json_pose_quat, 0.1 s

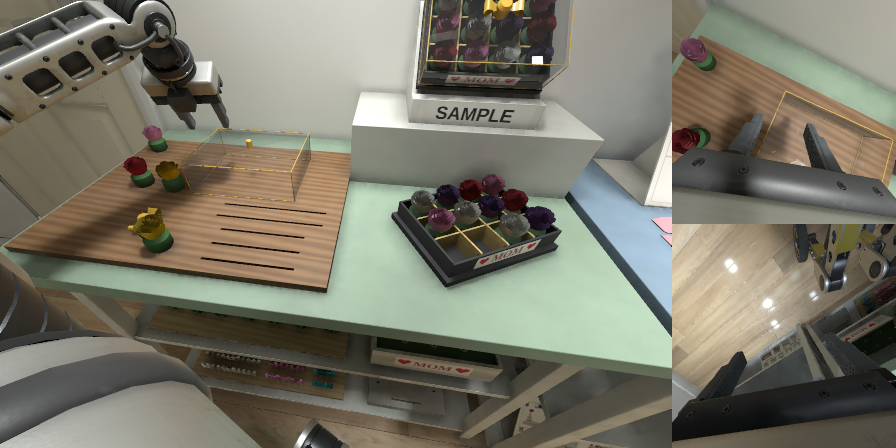R 221 -360 93, 0 0 -100, 0 100 0, 110. L 437 558 123, 40 29 -87, 59 -80 0, 57. Base. Head 32 42. Camera 111 44 343, 62 39 -68, 53 -85 0
{"right": {"position": [0.221, -0.360, 0.093], "rotation": [0.000, 0.000, -1.000, 0.000], "gripper": 0.110}, "left": {"position": [0.437, 0.558, 0.123], "rotation": [0.079, -0.918, -0.303, -0.245], "gripper": 0.057}, "base": [0.000, 0.000, 0.000], "head": [0.561, 0.741]}

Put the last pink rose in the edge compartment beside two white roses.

{"left": {"position": [0.430, 0.610, 0.118], "rotation": [0.086, -0.909, -0.327, -0.242]}}
